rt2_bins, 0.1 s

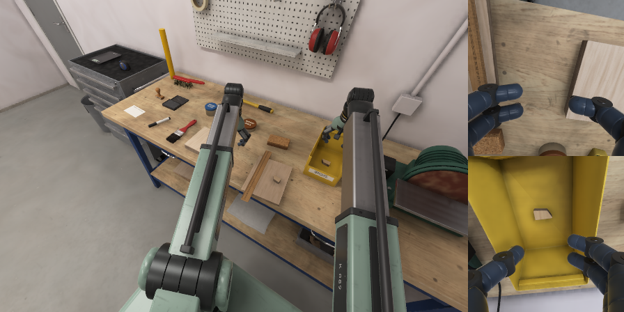R 766 4 161, 24 0 -97, 7 100 2, 49, tips 0 -34 145, 12 32 146, -12 33 146. L 566 388 125, 0 0 -100, -11 99 0, 46, tips 0 32 130, 12 -31 131, -12 -31 131. Camera 27 43 733, 57 36 -74, 54 -84 0

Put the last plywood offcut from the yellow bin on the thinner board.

0 128 128 128 128 128 128 155 128 128 128 128 128 128 128 128 128 128 128 128 128 128 128 161 128 128 128 128 128 128 128 128 128
